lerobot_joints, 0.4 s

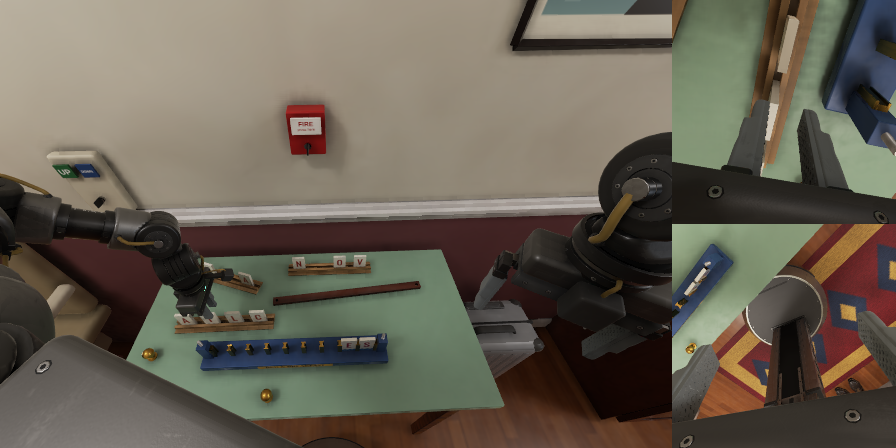R joints 141 23 -112 138 -54 31 -144, 362 -150 469, 0 0 -100, -18 -98 0, 110. L joints 83 72 -124 115 -52 -18 60, 344 469 110, 0 0 -100, -92 -39 1, 24. Torso joints 907. Head 20 45. Camera 145 29 786, 66 24 -71, 34 -94 0
{"right_j1.pos": 141.4, "right_j2.pos": 22.7, "right_j3.pos": -112.1, "right_j4.pos": 137.9, "right_j5.pos": -54.1, "right_j6.pos": 30.6, "right_j7.pos": -143.9, "right_grip.pos": 100, "left_j1.pos": 82.6, "left_j2.pos": 72.0, "left_j3.pos": -123.8, "left_j4.pos": 114.8, "left_j5.pos": -52.2, "left_j6.pos": -18.2, "left_j7.pos": 60.1, "left_grip.pos": 22, "t1.pos": 907.3, "pan.pos": 20.1, "tilt.pos": 45.0}

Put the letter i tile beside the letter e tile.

{"right_j1.pos": 141.5, "right_j2.pos": 22.6, "right_j3.pos": -112.1, "right_j4.pos": 137.9, "right_j5.pos": -54.1, "right_j6.pos": 30.6, "right_j7.pos": -143.9, "right_grip.pos": 100, "left_j1.pos": 81.6, "left_j2.pos": 74.7, "left_j3.pos": -123.7, "left_j4.pos": 111.4, "left_j5.pos": -50.4, "left_j6.pos": -16.4, "left_j7.pos": 54.3, "left_grip.pos": 22, "t1.pos": 907.3, "pan.pos": 20.0, "tilt.pos": 45.0}
